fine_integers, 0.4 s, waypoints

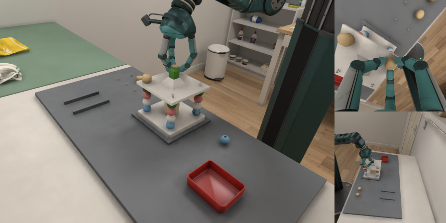R 399 183 156, 0 0 -100, -70 -72 0, 25, tips 0 -21 152, 18 10 152, -18 10 152. Base. Camera 425 835 429, -1 -83 -56, -100 -2 5
39946,18277,15616,-29076,11849,-25,2508,0,-2116,15201,1775,1025,15236,-1806,1043,15224,0,0,0

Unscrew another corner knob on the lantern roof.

39971,18308,15576,-29432,10895,-28,676,0,-1328,14886,663,389,14694,-756,414,14674,12,-1,2
